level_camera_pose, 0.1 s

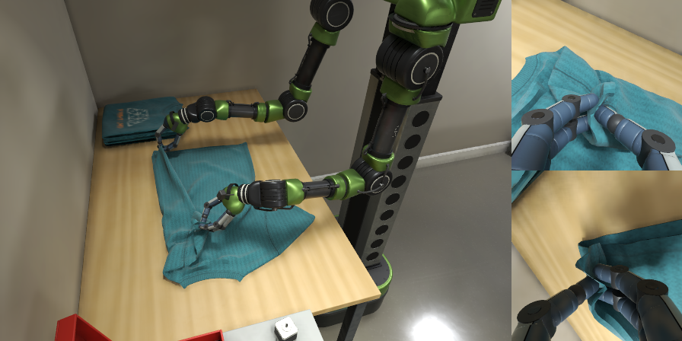R -358 844 1154, -53 82 -22, 85 53 -8, 0, tips 0 -5 144, 12 5 147, -12 4 145. L -146 816 730, -75 58 -31, -50 -20 84, 0, tips 0 5 144, 12 -7 146, -12 -8 145. Base. Camera 1716, 1 64 77, 100 -1 0
R410711538447582478585553492000t500500500i500500500m500500500 L464704432425558469450480584000t500500500i500500500m500500500 B500500500

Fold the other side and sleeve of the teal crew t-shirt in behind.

R409708538448583479586551493000t500530480i500473483m500476486 L457697433427561470450481584000t500471479i500527485m500521489
